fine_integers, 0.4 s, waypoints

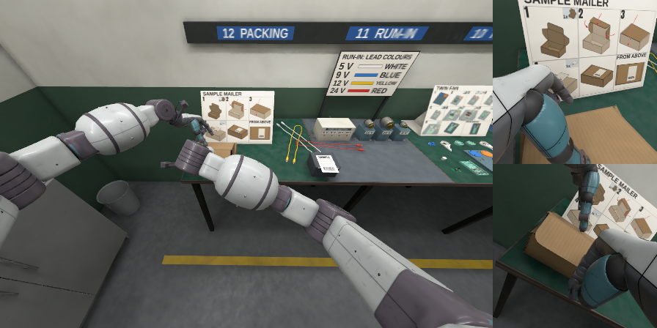R 668 166 112, 9 0 -100, 100 -3 9, 0, tips 21 49 152, 25 66 155, 9 55 86. L 871 193 142, -17 -57 -81, -98 4 19, 67, tips 16 2 152, 22 -115 155, 8 -54 93. Base. Head 0 46. Camera 195 0 647, 69 0 -72, 0 -100 0
66828,16624,11244,22059,21404,951,0,2074,4923,15237,2533,6584,15504,895,5473,8575,87077,19287,14165,18255,-17828,3831,6664,1591,241,15228,2171,-11526,15465,808,-5401,9305,0,0,0,19,8024

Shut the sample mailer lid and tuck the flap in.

66761,16689,11132,22036,21385,914,0,2099,5214,15164,2521,6255,15434,891,5440,8600,87277,19287,13765,18205,-17569,3461,6504,2130,51,15325,2176,-11547,15462,807,-5399,9292,-18,-13,-7,151,8039
